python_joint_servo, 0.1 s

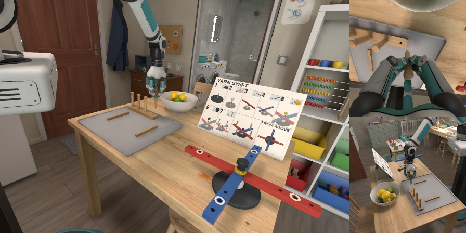R joints -32 50 84 0 46 143, 583 324 912, 0 0 -100, -37 -93 0, 11, tips 0 -12 147, 12 -4 146, 9 12 147, -9 12 147, -13 -4 146. Torso joints 754. Base. Camera 198 -474 1175, 50 77 -40, 85 -51 8
arm.servo_j([-0.553, 0.871, 1.472, -0.001, 0.794, 2.502])
arm.gripper.move(0.011)
arm.move_thumb(0.000, -0.012, 0.147)
arm.move_index(0.012, -0.004, 0.146)
arm.move_middle(0.009, 0.012, 0.147)
arm.move_ring(-0.009, 0.012, 0.147)
arm.move_little(-0.013, -0.004, 0.146)
torso.move(0.754)
base.move(0.000, 0.000, 0.000)

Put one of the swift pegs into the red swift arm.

arm.servo_j([-0.474, 0.810, 1.558, -0.002, 0.773, 2.424])
arm.gripper.move(0.000)
arm.move_thumb(0.000, 0.006, 0.136)
arm.move_index(-0.009, 0.003, 0.131)
arm.move_middle(-0.006, -0.008, 0.131)
arm.move_ring(0.006, -0.008, 0.131)
arm.move_little(0.008, 0.002, 0.132)
